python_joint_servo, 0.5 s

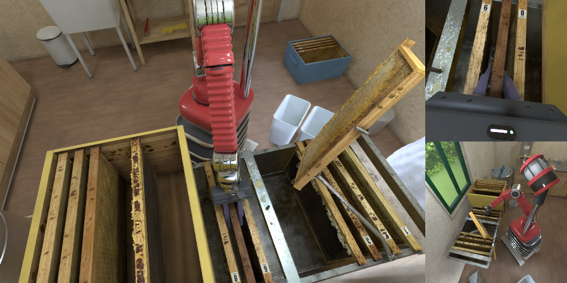R joints -40 29 114 18 8 -22, 504 419 364, 36 35 -86, 70 -71 0, 34. Camera 689 464 1191, -45 -30 -84, -53 85 -2
arm.servo_j([-0.696, 0.500, 1.986, 0.313, 0.135, -0.382])
arm.gripper.move(0.034)

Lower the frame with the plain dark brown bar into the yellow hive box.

arm.servo_j([-0.695, 0.500, 1.988, 0.321, 0.134, -0.391])
arm.gripper.move(0.002)
